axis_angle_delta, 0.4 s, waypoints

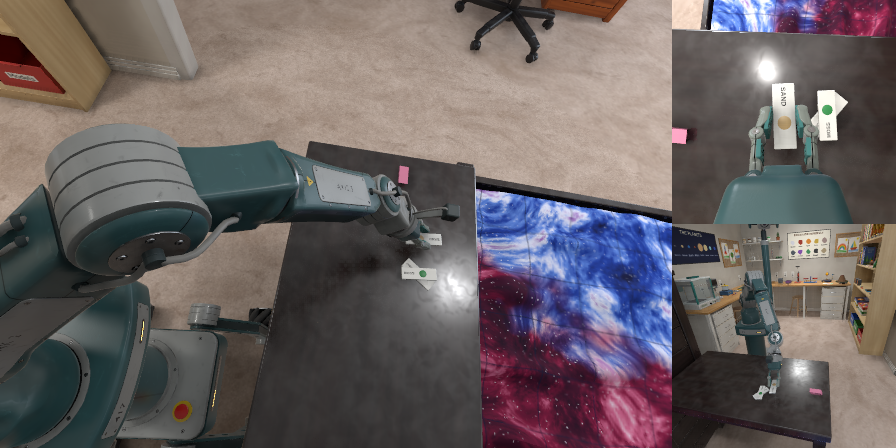R 663 306 62, 66 1 -75, 1 -100 -1, 25. Camera 447 49 696, 4 40 -92, 100 4 7

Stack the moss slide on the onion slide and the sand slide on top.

position: 0.0 -5.3 -2.3; rotation: -0.21 0.25 0.95 0.4; gripper: 0.0
